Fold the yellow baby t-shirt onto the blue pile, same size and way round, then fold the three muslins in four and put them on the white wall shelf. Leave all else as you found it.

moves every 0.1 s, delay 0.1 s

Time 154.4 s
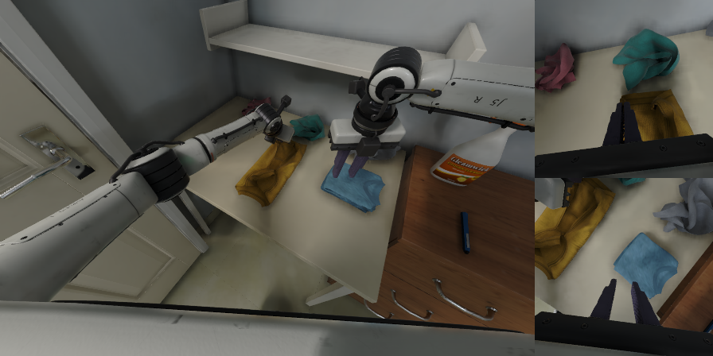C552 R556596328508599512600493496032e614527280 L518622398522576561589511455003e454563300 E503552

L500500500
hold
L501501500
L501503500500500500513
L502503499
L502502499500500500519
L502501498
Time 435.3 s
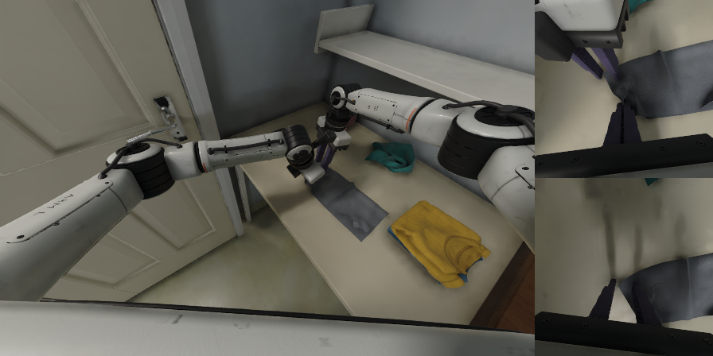C552 R554628364497600497526498403035e580542297 L540626348532589532555511417002e448562302 E503552

R500504500
hold
hold
hold
R500505501501500500493
hold
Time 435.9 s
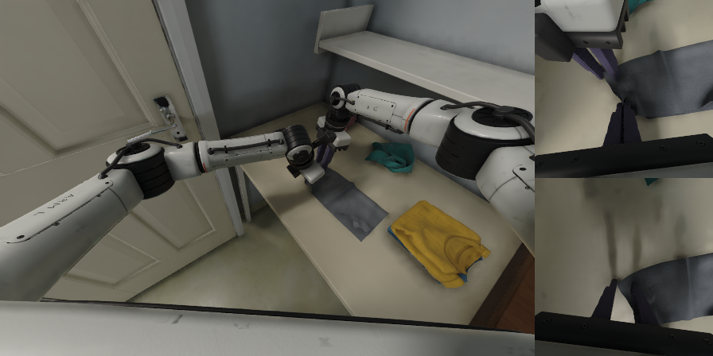C552 R554628365497600497526498403030e579543298 L541626348532589533555511417002e448562302 E503552

R500504500
hold
R500504501500500501497
hold
hold
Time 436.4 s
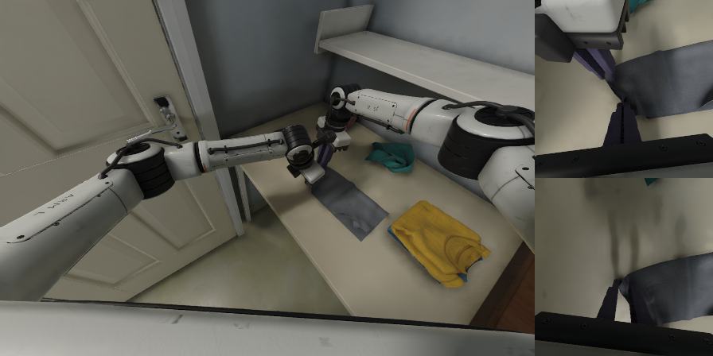C552 R554628365497600498525498403020e580543298 L541626348532589533555511417002e448562302 E503552

hold
R500504500500500500494
hold
R500505501
hold
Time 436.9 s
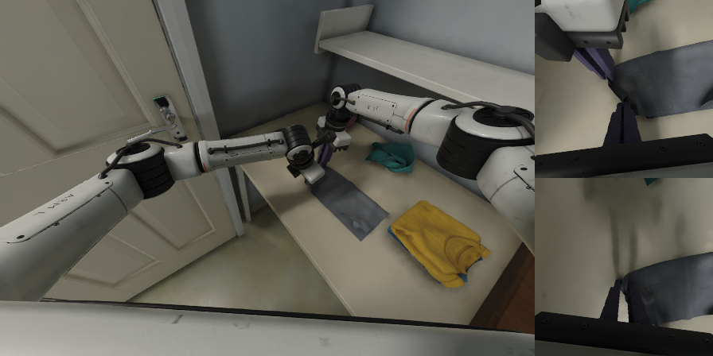C552 R554628365497600497525498403014e580543298 L541626348532589533555511417002e448562302 E503552

R500504500501499500496
hold
R500505501500500500500
hold
R500504500500500500494
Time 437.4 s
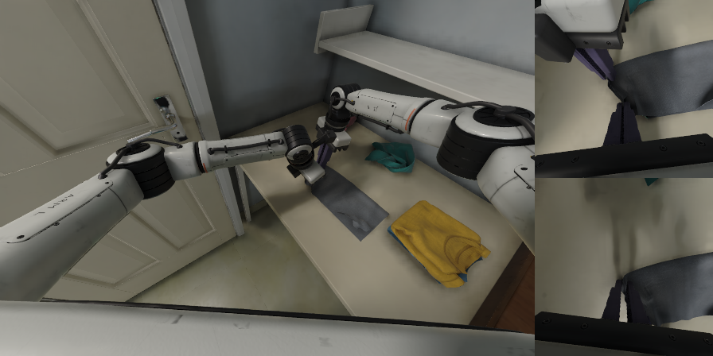C552 R554628365497600497526498403011e580543298 L541626348532589533555511417002e448562302 E503552

R500504500500500501494
hold
R500505501
hold
hold
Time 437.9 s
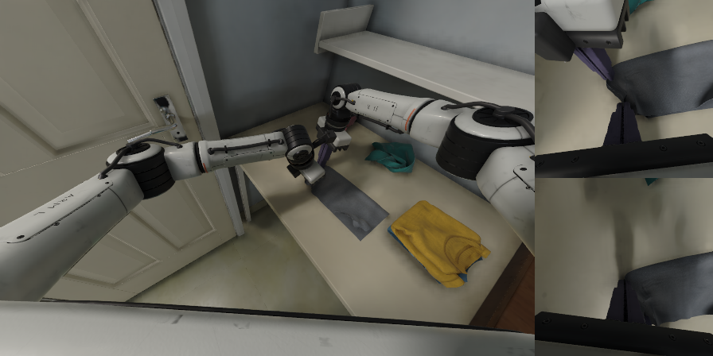C552 R554628365497600497526498403003e579543298 L541626348532589533555511417002e448562302 E503552

hold
R500504500
hold
hold
hold
hold
R500505500
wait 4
R500504500
hold
hold
hold
R500505501
hold
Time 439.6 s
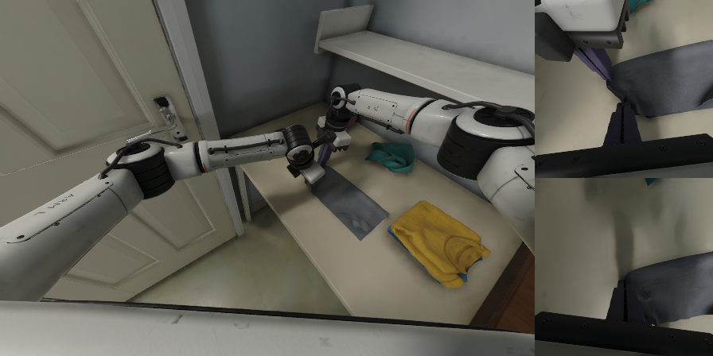C552 R554628365497600497526498403003e580543297 L541626348532589533555511417002e448562302 E503552

hold
R500504500
hold
hold
hold
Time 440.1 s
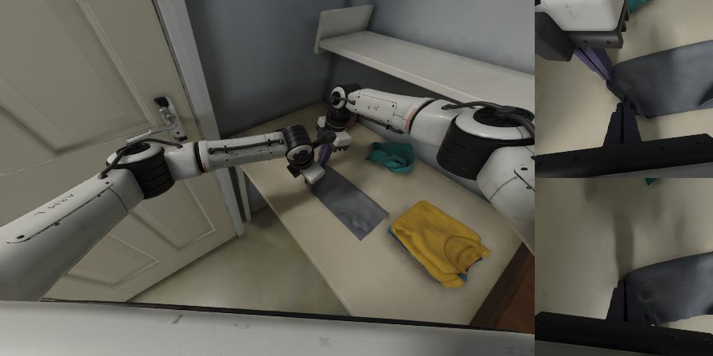C552 R554628365497600497526498403003e580543298 L541626348532589533555511417002e448562302 E503552

R500505500
hold
hold
hold
R500504500
hold
hold
hold
R500505500
hold
hold
hold
R500504500
hold
hold
R500505500
hold
hold
R500504500
hold
hold
R500505500
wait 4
R500504501501497500500 L500500500500499500500
R500504501501493501500 L500500500500497500500
R501503501501492501500 L500499500500497499500
R501502500502492501500 L500498501500497499500
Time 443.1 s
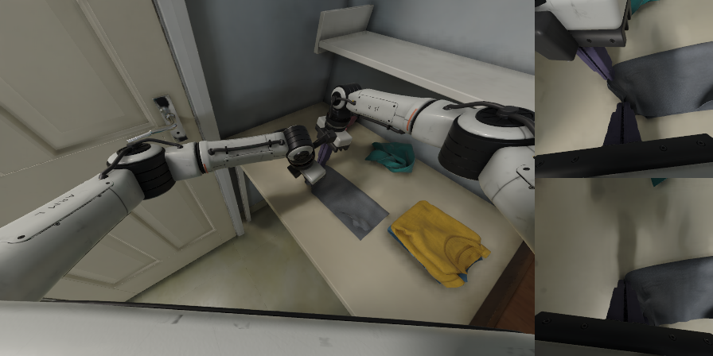C552 R554628365496600498532499405003e580543297 L541626348531589533557511419002e448562302 E503552

R501500500502492501500 L499498501500497500500
R501498500501492501500 L500497500500497500500
R501496501501491501500 L500496500500496500500
R501494500502491501500 L499495500500496499500
R501493499502491501500 L499494499500496499500
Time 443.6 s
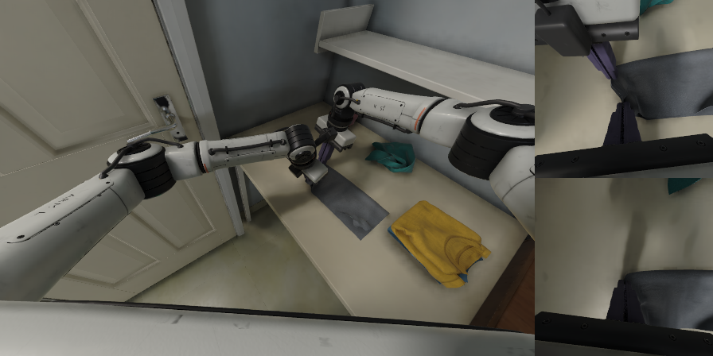C552 R554626364495600500547502412003e583542296 L540624348530589535562510422002e448561302 E503552

R500492499501491501500 L499494499500496500500
R501491499501490501500 L499493500500496500500
R501490499502490501500 L500492500500496499500
R501489499502489502500 L499490500500496499500
R501488498501489502500 L499489500500496500500
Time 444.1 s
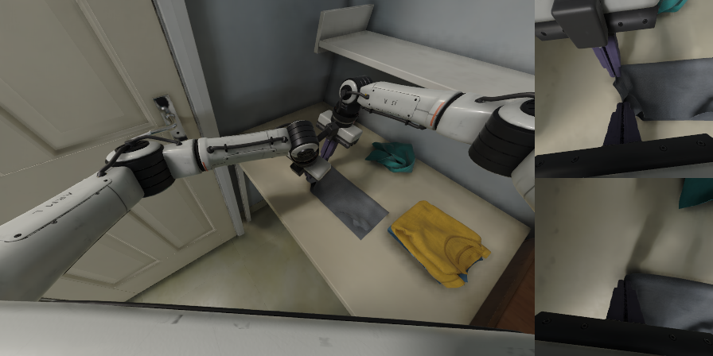C552 R554622364493600502561506421003e588539295 L540620347529588537568509427002e448560302 E503552

R500487498502492502500 L499488499501497501500
R500484497503495504500 L499486498502498503500
R501479495504499507500 L498481497504502506500
R502474493505504509500 L497475496505505509500
R502468490505506510500 L496468495505506510500e507474505
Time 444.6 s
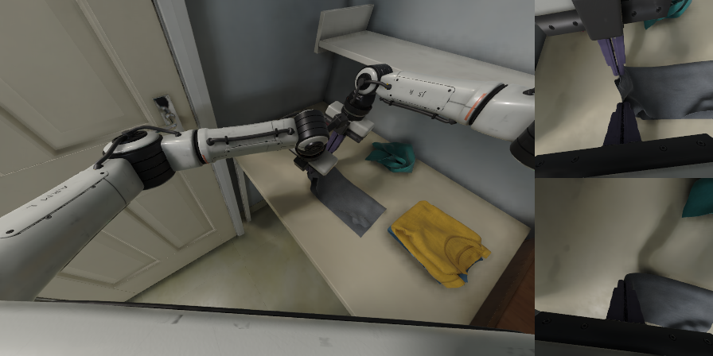C552 R555613362485599506570515430003e597535291 L539612347524588541569514429002e450556303 E503552

R501464489505506511500 L496463494506507510500
R500462490505507511500 L495461494506507511500
R499462491505507511500 L494461495506507511500
R497463493506506511500 L492462497507506510500
R496465495508506509500 L491465498508506509500
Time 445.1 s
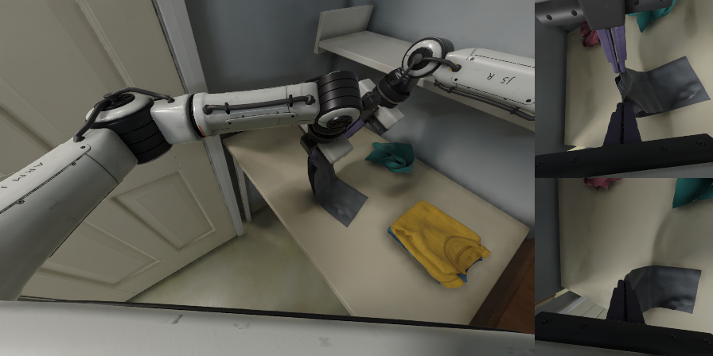C552 R555593357467592520555536424003e615529279 L536592344513586549554535424002e453542305 E503552

R494466497509506508500e517491480 L490466500509506509500
R492466496510506508500 L489466501510505510500
R491467495510507508500 L489466502510505509500e499475499
R491467495509506508500 L488467502509505509500e497474498
R490467495509506508500 L486467503509505509500
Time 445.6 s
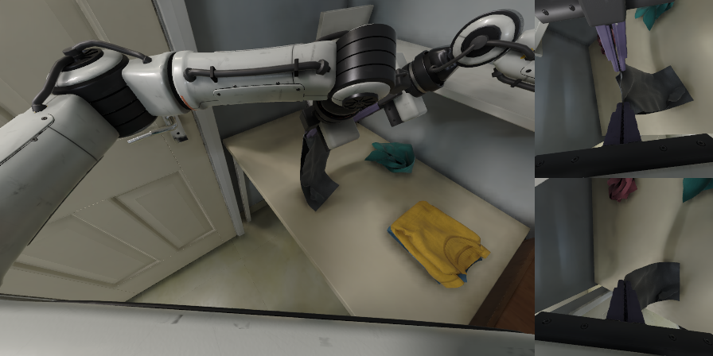C552 R551572354456579542536559428003e625526267 L530571344504577564536559428002e453529305 E503552

R490468495509506508500 L486468503509505509500
R489468495509506508500 L486468502509505508500
R489469495509505507500 L487468502508505508500
R488469496509505505500 L486469503508505506500
R488470497509505503500 L486470503509504504500
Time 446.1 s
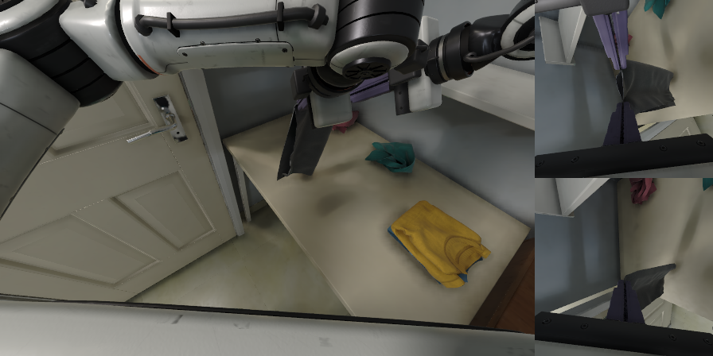C552 R545554351452564560519575437003e630524259 L523552345500565576519574436002e449517304 E503552

R486471498509505503500e498489499 L485471504509504503500
R485471499509504503500 L484471505509504502500
R485472500508504502500 L483473506508504502500
R485474500508505502500 L484474506508504502500
R484475501508504502500 L484474506508504502500e479488493
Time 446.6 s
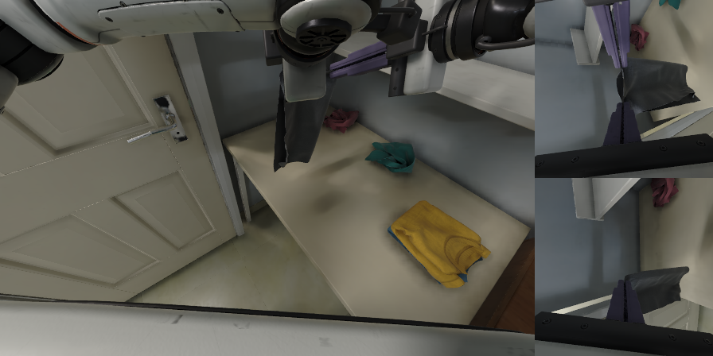C552 R537538350456550574510585449003e629519259 L514537348504552585510585448002e439510302 E503552

R484475501507504502500 L483475506507503502500
R483476501507504502500 L483476506507503502500
R482477502507504502500 L484477506507503502500
R483478502507504501500 L483478506507503502500
R484479501506503501500 L483479506506503502500
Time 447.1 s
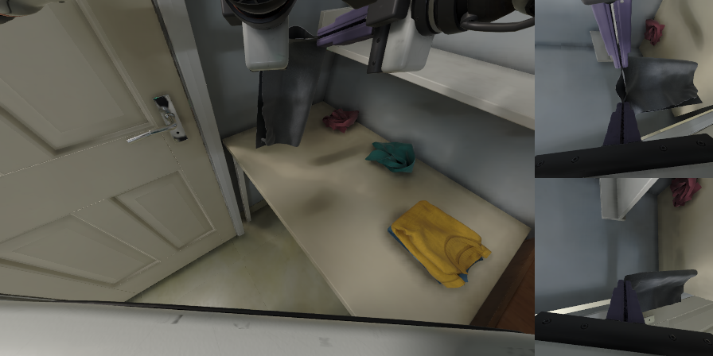C552 R528524351461538584503592460003e623514265 L504523351508540591504591460002e426505298 E503552

R484479501506503502500e486487510 L484479506506503502500
R484480502506503502500 L484480506506503502500
R483480502506503501500 L484480506506503502500
R484481502506503501500 L485481505506503501500
R491488501504502501500 L491489503
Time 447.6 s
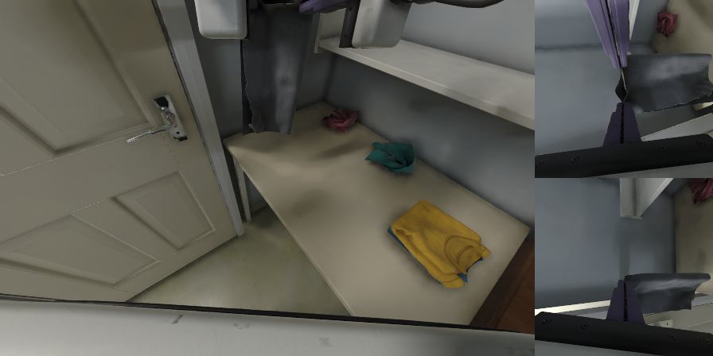C552 R518513352465527590499596471003e615507272 L495511354512530595498596470002e414505294 E503552

L497497501
R501500500
hold
hold
hold
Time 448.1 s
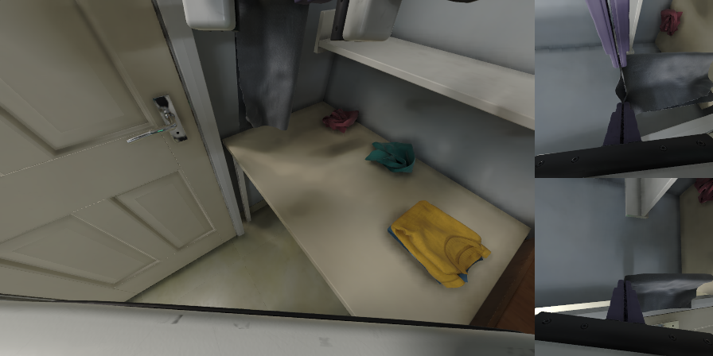C552 R517511352466525591498596473003e612506274 L494510355513528595498596472002e411505293 E503552

hold
hold
hold
hold
hold
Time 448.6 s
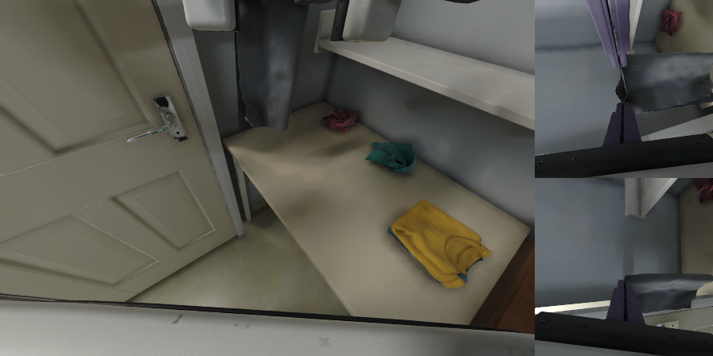C552 R517511352466525591498596473003e612506274 L494510355513528595498596472002e411505293 E503552

hold
hold
hold
hold
hold
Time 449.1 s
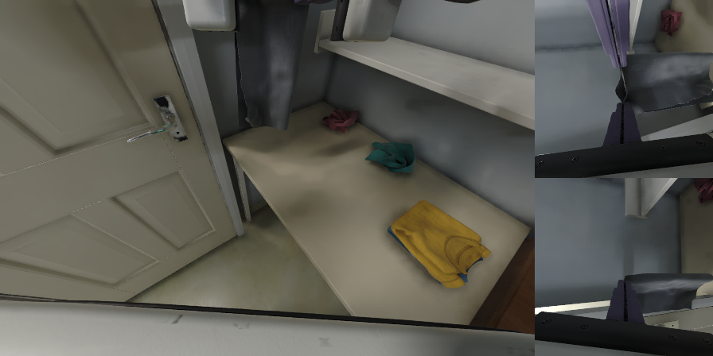C552 R517511352466525591498596473003e612506274 L494510355513528595498596472002e411505293 E503552

hold
B500500497
B500500490
B500500480
R501500500 L501500500 B500500469
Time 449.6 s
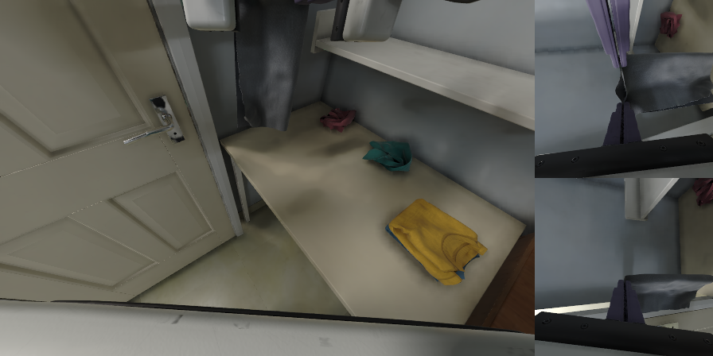C552 R517511352466525591498596473003e612506275 L494510355513528595498596472002e411505292 E503552

L502500500 B500500458
R501500500 B500500449
R501500500 B500500442
R501500500 B500500436
B500500430
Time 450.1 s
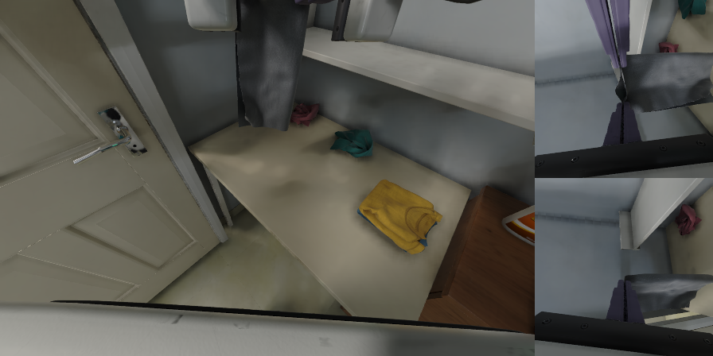C552 R517511352466525591498596473003e611506276 L494510355513528595498596472002e410505291 E503552

R501500500500501500500 L501500500 B500500426
B500500424
B500500424
B500500425
B500500427
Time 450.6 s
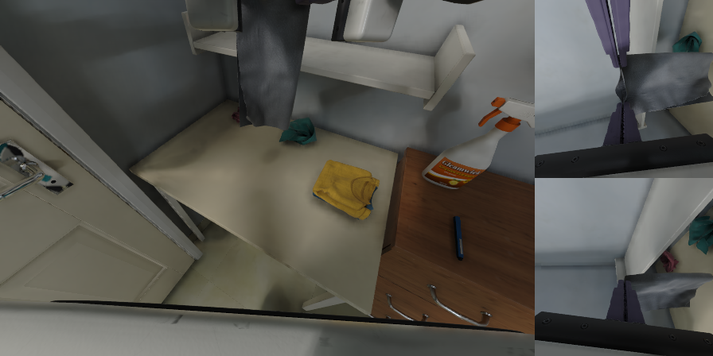C552 R517511352466525591498596473003e612506274 L494510355513528595498596472002e412505293 E503552

B500500431
B500500437
B500500444
R499500500 B500500451
B500500460
